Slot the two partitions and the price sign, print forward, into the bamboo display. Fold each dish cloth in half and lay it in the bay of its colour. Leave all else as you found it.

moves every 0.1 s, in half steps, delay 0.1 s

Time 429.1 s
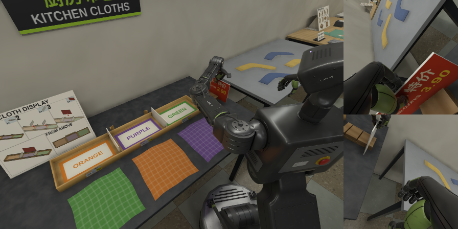C541 R666637456500600500465500594051t514514624i521580625m504580625r488581622l473583610e740606396 L581652515479594527421500439001t515463624i521448625m504448626r487448622l472449610e535618423

Lt502481493m501506497l500502499
Lm500506497
hold
Ll501501500
L499498498
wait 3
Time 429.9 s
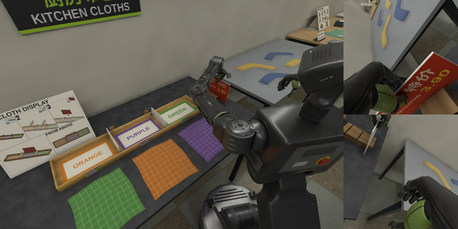C541 R666637456500600500465500594051t514514624i521580625m504580625r488581622l473583610e740606396 L581652515479594527421500439000t515462624i520448625m504448625r487448622l472449610e536618423

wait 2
L499494498
L499480498
L496462495
L484444490502494499500i500507497r501504498l501502499
L467438480502488499500
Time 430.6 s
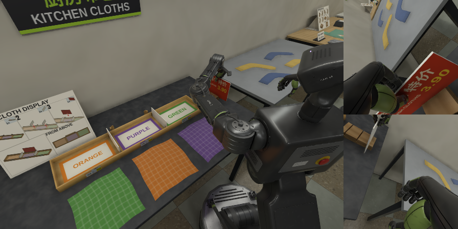C541 R666637456500600500465500594051t514514624i521580625m504580625r488581622l473583610e740606396 L581647514478594527421500439000t515462624i520448625m504448625r487448622l472449610e536617424

L437456463500480500500
L411476451500474500500i499510496r500501500
L398488446502472499500e411500455
L400488447502472499500e416498448
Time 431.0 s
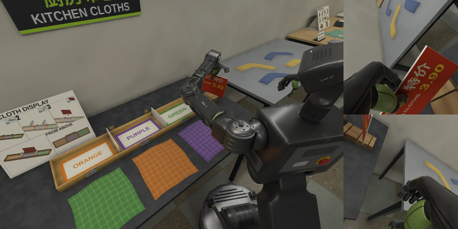C541 R666637456500600500465500594051t514514624i521580625m504580625r488581622l473583610e740606396 L566639506475594524432501427000t516461624i521446625m504448625r488450621l473451609e523614419

L401486444500470500500e429498451
L404484445500470500500t500483494l499500500e434496447
L404484445500470500500
L402486446500470500500
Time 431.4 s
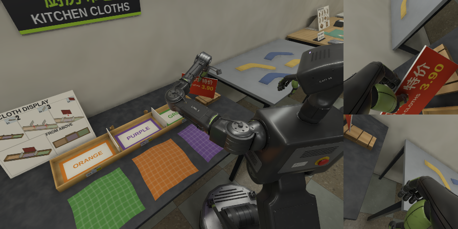C541 R666637456500600500465500594051t514514624i521580625m504580625r488581622l473583610e740607396 L544637495470594520449502414000t516461624i521446625m504448625r488450621l473451609e506614407

L402486446500472500500
L402486446500472500500
L402486446500470500500
L402486446500470500500e461488439
